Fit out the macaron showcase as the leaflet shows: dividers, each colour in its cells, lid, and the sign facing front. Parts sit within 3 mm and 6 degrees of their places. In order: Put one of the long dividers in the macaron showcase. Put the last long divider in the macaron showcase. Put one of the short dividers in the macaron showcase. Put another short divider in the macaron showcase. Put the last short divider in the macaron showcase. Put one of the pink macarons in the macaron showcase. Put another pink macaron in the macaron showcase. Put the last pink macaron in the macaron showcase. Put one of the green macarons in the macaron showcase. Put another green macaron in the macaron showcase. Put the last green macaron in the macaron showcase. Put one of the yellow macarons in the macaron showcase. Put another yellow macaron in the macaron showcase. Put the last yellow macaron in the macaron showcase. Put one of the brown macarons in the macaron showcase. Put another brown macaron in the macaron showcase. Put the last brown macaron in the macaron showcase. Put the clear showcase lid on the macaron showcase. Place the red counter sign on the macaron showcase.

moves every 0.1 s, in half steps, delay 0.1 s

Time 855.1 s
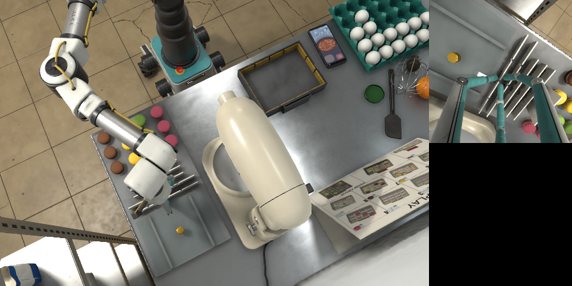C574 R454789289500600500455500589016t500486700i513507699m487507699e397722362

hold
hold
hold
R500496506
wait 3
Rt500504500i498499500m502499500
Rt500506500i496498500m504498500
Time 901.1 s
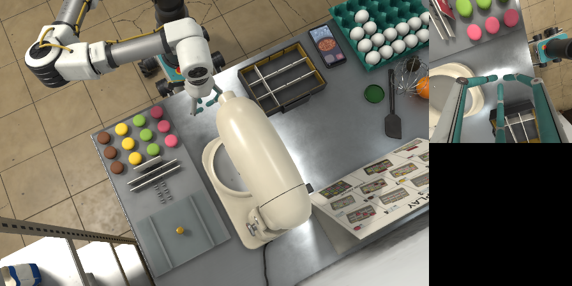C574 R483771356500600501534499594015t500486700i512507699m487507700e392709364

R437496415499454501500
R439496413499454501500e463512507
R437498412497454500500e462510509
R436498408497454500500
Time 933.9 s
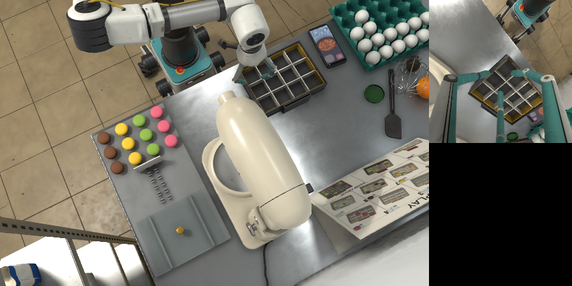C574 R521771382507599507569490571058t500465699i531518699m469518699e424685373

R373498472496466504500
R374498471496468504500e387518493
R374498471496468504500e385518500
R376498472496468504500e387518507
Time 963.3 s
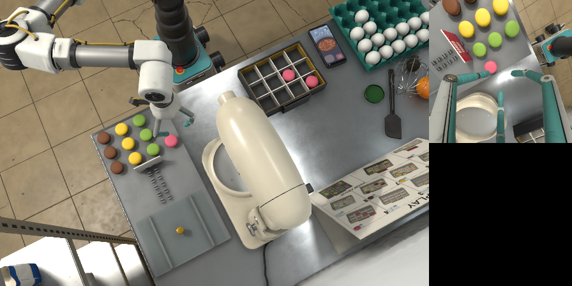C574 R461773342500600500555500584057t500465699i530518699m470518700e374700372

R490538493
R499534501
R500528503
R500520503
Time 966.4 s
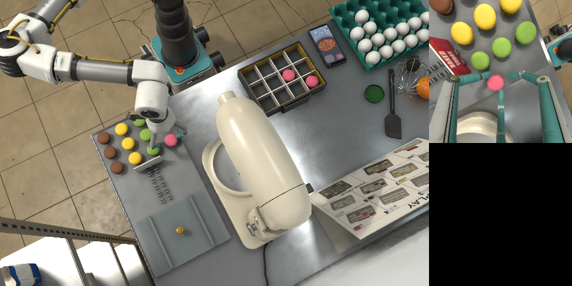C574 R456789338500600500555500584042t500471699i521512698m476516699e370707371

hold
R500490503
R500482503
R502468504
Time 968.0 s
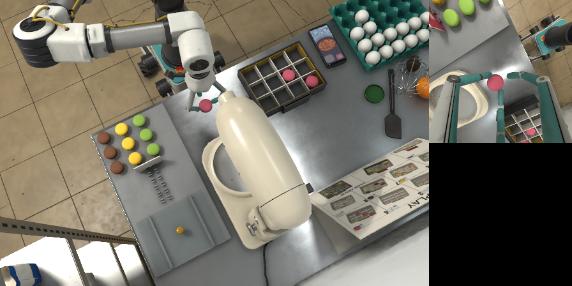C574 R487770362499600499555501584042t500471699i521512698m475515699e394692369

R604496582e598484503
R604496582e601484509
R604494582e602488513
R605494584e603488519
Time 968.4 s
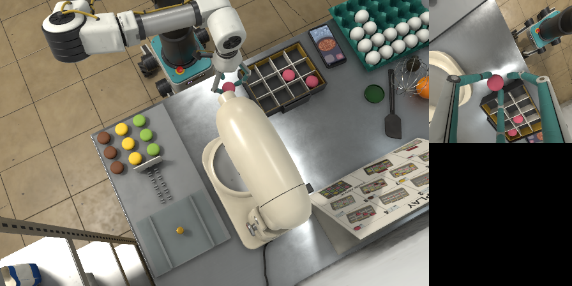C574 R505770377499600500555501584042t500471699i521512698m475515699e413688370

R604494582e604492523
R599496578e600494527
R592498574e592500528
R579504565e580506525
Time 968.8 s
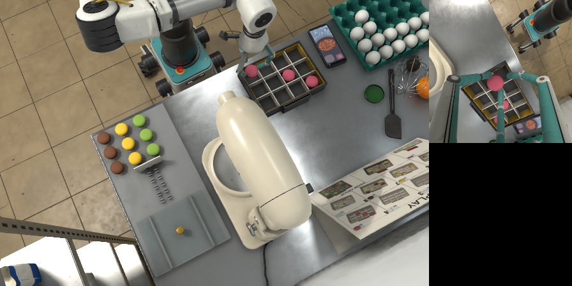C574 R523769390499600500555501584042t500471699i521512698m475515699e432686374

R564508554e565508522
R544518538e543512513
R526524524e526514505
R512528511e513516498
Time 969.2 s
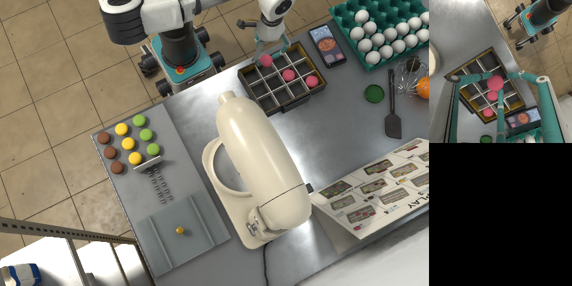C574 R534771399499600500555500584042t500471699i521512698m475515699e445686379

R504526504e508514497
R503520503
R502514504
hold
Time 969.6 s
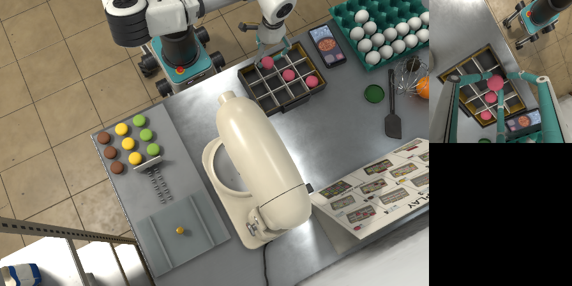C574 R535776400500600500555500584042t500471699i521512698m475515699e447688379

hold
hold
R499510501
R497522503
R499530504
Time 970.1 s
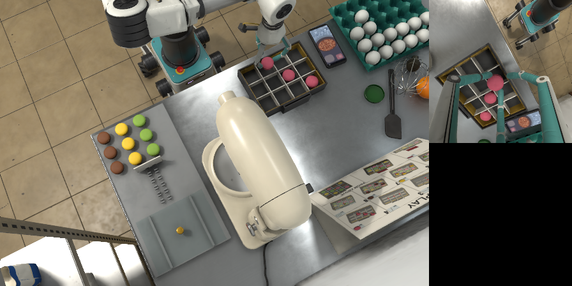C574 R535777400500600500555500584042t500471699i521512698m475515699e447689378

R500528503
R500522503
R500516503
hold
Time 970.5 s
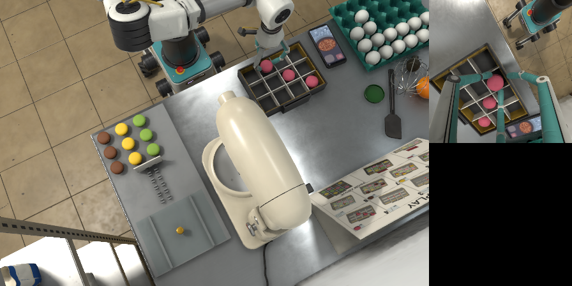C574 R535782400500600500555500584042t500471699i521512698m475515699e448692377

hold
hold
Rt500503499m502496499
Rt500501500m501499500
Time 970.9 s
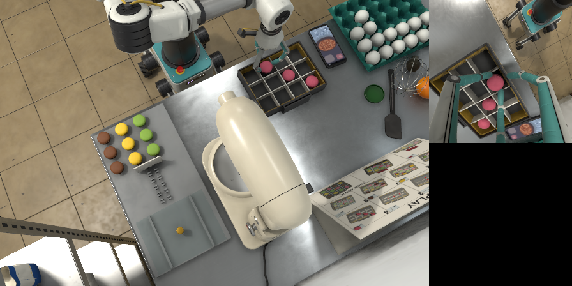C574 R535783400500600500555500584042t500471699i521512698m475515699e448692377

Rt500499500i501500500m499500500
Ri501501500m499501500
Rt500498500i502501500m498501500
R500500503t500498500i503502500m498501500
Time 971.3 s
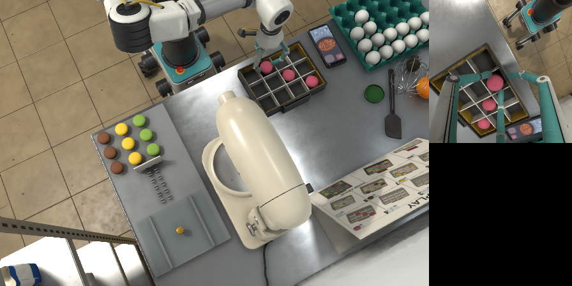C574 R535783400500600500555500584045t500469699i522512698m474516699e448692377

Rt500496500i506504500m496502500
Ri506504501m495502500
Rm495502500
Ri502501501m496501500
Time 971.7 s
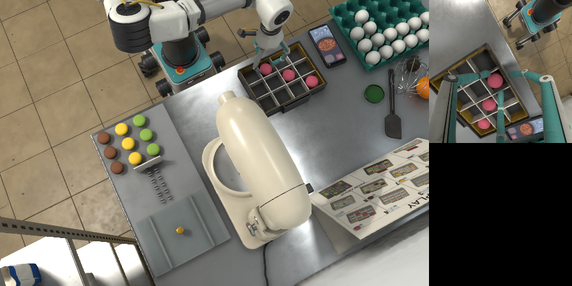C574 R535783400500600500555500584055t500466699i528516699m471518699e448692377

Ri501501500
hold
Rm498500501
Rm499500501
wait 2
R501490501
R500480503
R499464501m501500500e495482506
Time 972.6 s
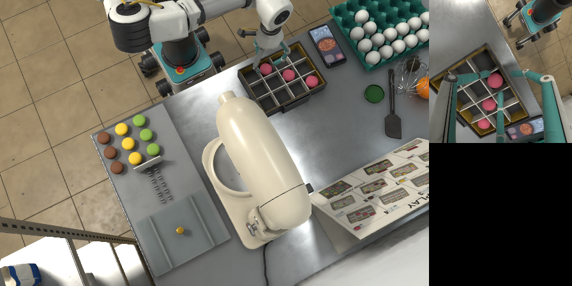C574 R535783400500600500555500584058t500465699i530518699m468518700e448692377

R492452500500498500500
R473446491m502499499
R447446481
R417460469500498500500e413480476
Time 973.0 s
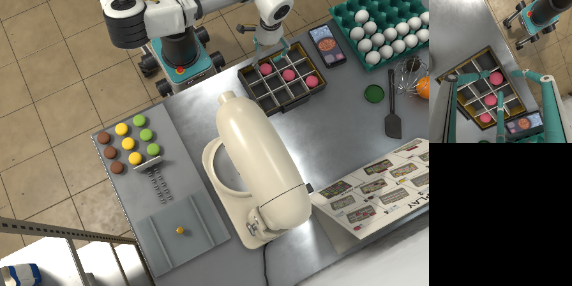C574 R533776399500600500554500584057t500465699i530518699m469518700e445688377

R394476462500496500500e394490470
R384490458500494500500e380496471
R379496456500494503500e379508472
R379496454500494503500e377510479
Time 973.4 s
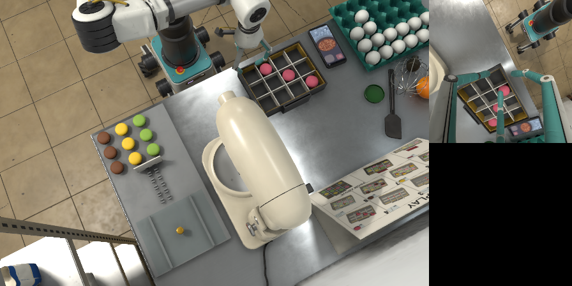C574 R516771393501600500552500585056t500465699i530518699m470517699e427686373

R379496456500494503500e372514485
R379498456499494501500e371518492
R379500456500494503500e371524498
R378498455500494503500e370528505
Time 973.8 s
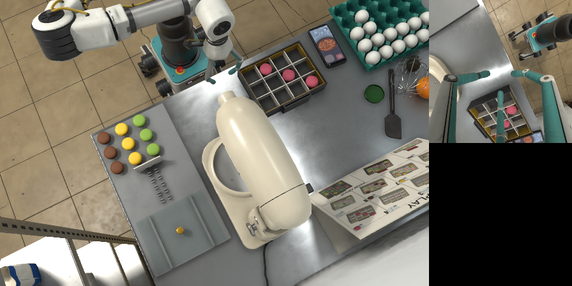C574 R495771384501600500549500587056t500465699i530518699m470517699e404688370

R378498455500494503500e372532512
R379498456499492501500e372534520
R379498456e375542526
R381498455499494501500e380544533
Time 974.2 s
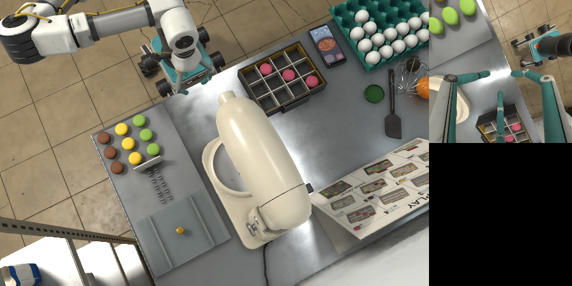C574 R473771375501600500546500589056t500465699i530518699m470517699e381693372

R381498455500494503500e383548538
R379498456500494503500e388552544
R379498456500494503500e396554548
R384502458e404554550
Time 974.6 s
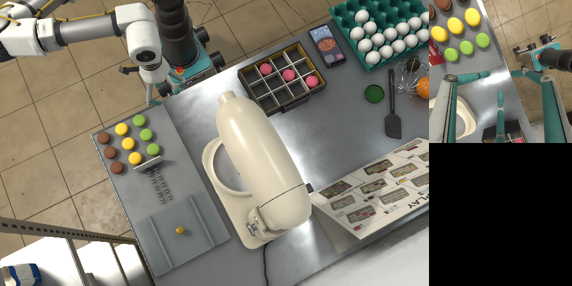C574 R451771367501600500542500591056t500465699i530518699m470517699e360701378

R394508462499496501500e416554550
R415522468499496501500
R438534478
R464540489
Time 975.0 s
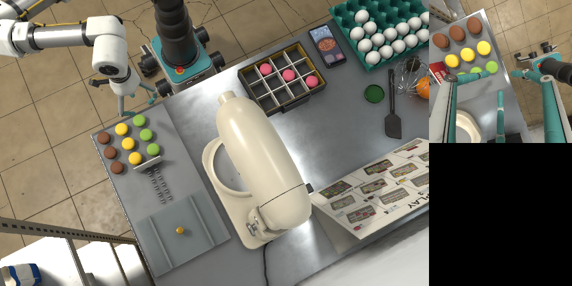C574 R432773359501600500540500592056t500465699i530518699m470517699e345710387

R484540496
R497534500
R501528501
R503520503
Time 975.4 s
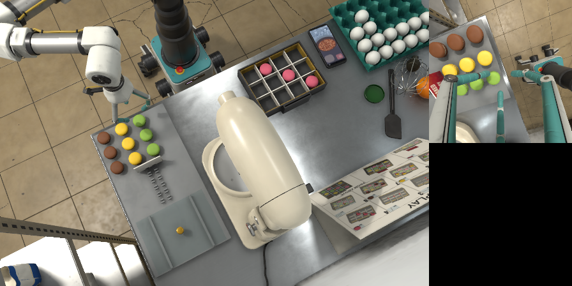C574 R427780358500600500539500592056t500465699i530518699m470517699e342715389

R502514504
hold
hold
hold
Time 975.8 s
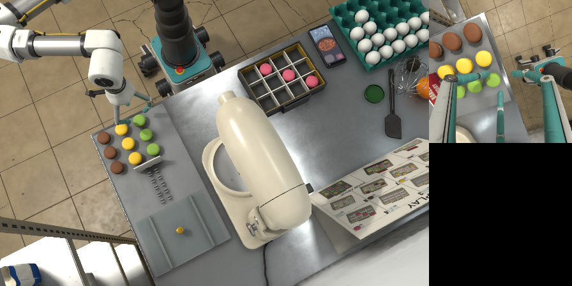C574 R427783358500600500539500592056t500465699i530518699m470517699e342716389

R504504496
R508508491
R508514491
R506516497
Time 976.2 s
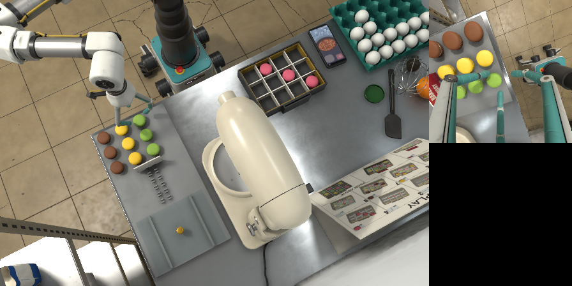C574 R428784356500600500539500592056t500465699i530518699m470517699e342716388

R501518501
R500518503
R501514501
R503510503
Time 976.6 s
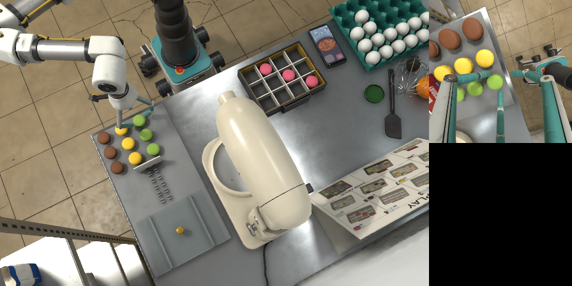C574 R428788356500600500539500592056t500465699i530518699m470517699e342716388

hold
hold
R500498503
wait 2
Rt500505500i496497500m504498500
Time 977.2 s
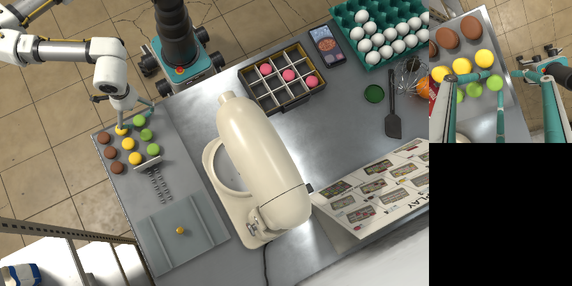C574 R428789356500600500539500592056t500465699i530518699m470517699e342717387

hold
Rt500505500
Rt500503500i497498500m504498500
Rt500503499i496498499m504497499
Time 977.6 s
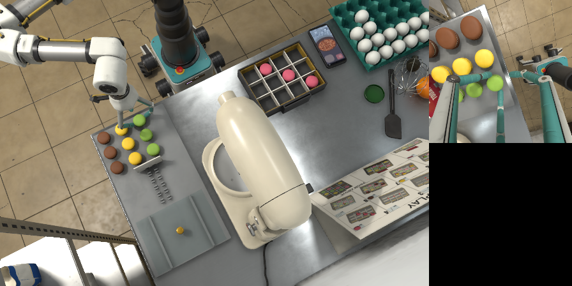C574 R428789356500600500539500592047t500471699i526515699m473516699e342717387

Rt500503499i495498499m504497499
Rt500505499i496498499m504496499
hold
hold
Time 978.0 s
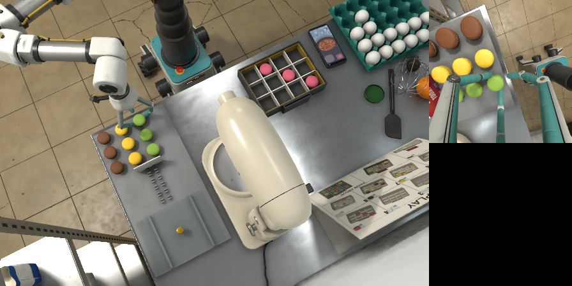C574 R428789356500600500539500592041t500472699i521512698m475516699e342717388

Rt500503500m504495499
hold
hold
R501490501
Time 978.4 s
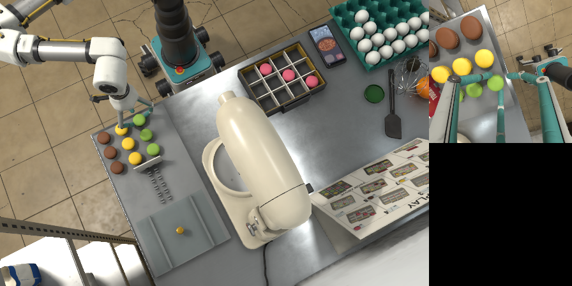C574 R428789356500600500539500592041t500472699i520512698m475516699e342717388

R501482501
R502468504
R503454506
R512436505e507476498
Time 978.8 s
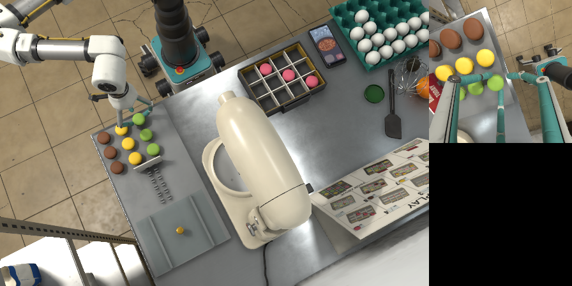C574 R429786356500600500539500592041t500472699i520512698m475516699e343716388

R524426506e519462491
R554426512500502500500
R586438519501504501500
R611460524
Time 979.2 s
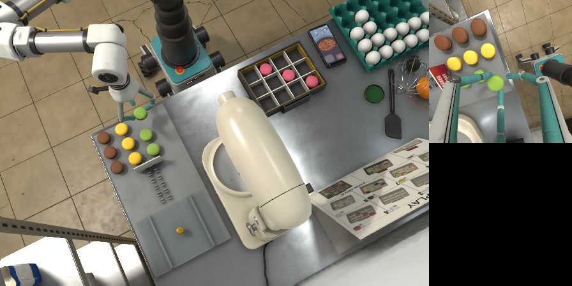C574 R434774357500600499540500592041t500472699i520512698m475516699e346710386

R623478527500504500500e597446451
R627490528500504500500
R628494529500506497500
R628496529500506497500
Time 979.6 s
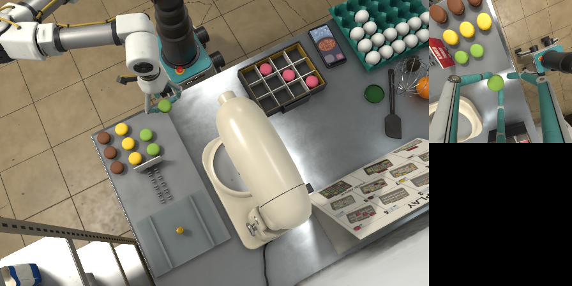C574 R455770361499600500542501591041t500472699i520512698m475516699e363700377

R628496526500506497500e613468469
R627496528e616472474
R628494529500506500500e618472481
R628496529e620482486
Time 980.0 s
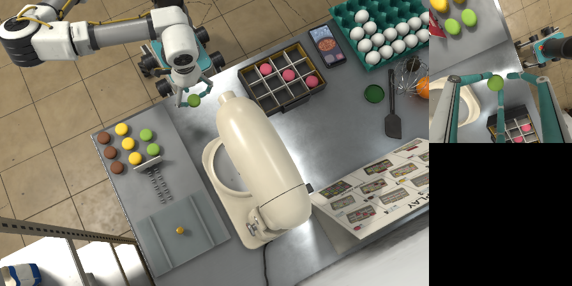C574 R478770365499600500545500589041t500472699i520512698m475516699e385693370

R630496528499506499500t500504499m503494499e621484493
R630496528500506497500e619490498
R627496528500506497500
R627496528499506499500
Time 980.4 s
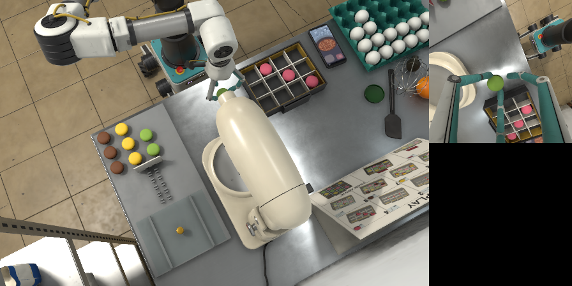C574 R501770370499600500548500587041t500472699i520512698m474515699e408690369

R627496528e622504515
R628496529499504499500e621506522
R628496529499504499500e619506531
R627496528500506497500e619510537
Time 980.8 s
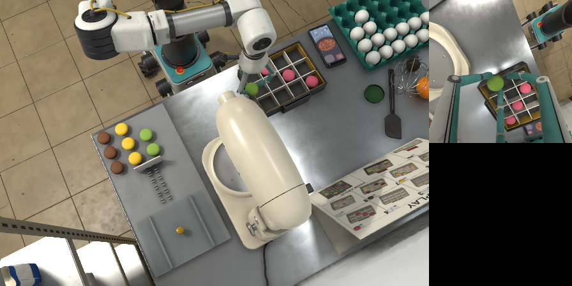C574 R524769374499600500551500586041t500472699i520512698m474515699e430689372

R627496528
R623496526499504499500
R613498525499504499500
R597504522e595526550
